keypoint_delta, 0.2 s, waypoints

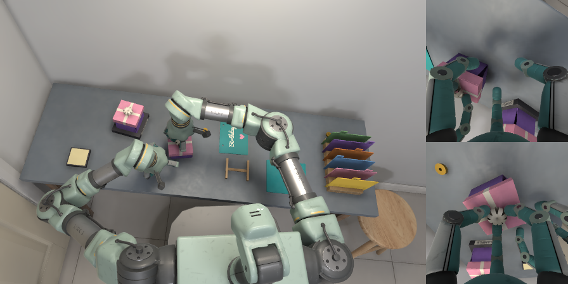R -6 1047 507, 0 100 1, -73 1 -68, 28, tips 0 -21 146, 19 11 146, -19 11 146. L -65 1080 434, 24 93 29, -58 37 -72, 65, tips 0 41 147, 35 -20 147, -35 -20 147. Base. Camera 1929, 10 90 44, 99 -11 0

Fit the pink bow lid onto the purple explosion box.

R504502508490501490511501510t500506498i492495496m508495496 L500500501497502496503499502t500499500i500500500m500500500 B500500500
